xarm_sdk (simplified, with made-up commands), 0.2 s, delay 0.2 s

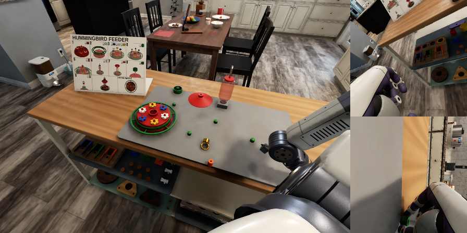R 33 -511 13, -66 24 -71, -34 -94 0, 5, tips 15 32 125, 15 61 127, 6 43 74, -10 41 66, -21 40 59. L 450 341 76, 8 -4 -100, -90 42 -9, 23, tips 17 -20 106, 16 -73 108, 6 -44 74, -10 -40 66, -21 -39 59. Base. Head -33 44. Camera 119 -44 547, 61 -39 -69, -54 -84 0
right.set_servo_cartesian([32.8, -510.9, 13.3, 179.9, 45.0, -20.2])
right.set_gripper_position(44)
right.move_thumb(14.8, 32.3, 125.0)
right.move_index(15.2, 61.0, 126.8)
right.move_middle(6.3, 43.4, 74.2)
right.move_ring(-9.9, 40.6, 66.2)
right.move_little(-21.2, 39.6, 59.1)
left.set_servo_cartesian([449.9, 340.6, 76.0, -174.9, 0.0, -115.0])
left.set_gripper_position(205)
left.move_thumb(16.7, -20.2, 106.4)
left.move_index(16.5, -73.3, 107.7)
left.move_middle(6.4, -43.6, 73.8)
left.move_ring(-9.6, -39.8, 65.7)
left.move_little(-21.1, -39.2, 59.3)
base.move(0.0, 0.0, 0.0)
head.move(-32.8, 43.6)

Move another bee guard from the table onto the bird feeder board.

right.set_servo_cartesian([34.2, -510.4, 24.1, 180.5, 44.7, -19.6])
right.set_gripper_position(0)
right.move_thumb(16.9, 45.3, 120.1)
right.move_index(17.8, 47.3, 121.7)
right.move_middle(6.3, 43.5, 69.6)
right.move_ring(-9.8, 40.6, 61.6)
right.move_little(-20.2, 39.6, 55.8)
left.set_servo_cartesian([449.8, 340.6, 76.0, -174.9, 0.0, -115.0])
left.set_gripper_position(206)
left.move_thumb(17.0, -20.2, 106.4)
left.move_index(16.4, -73.2, 107.6)
left.move_middle(6.4, -43.6, 73.9)
left.move_little(-21.0, -39.4, 59.1)
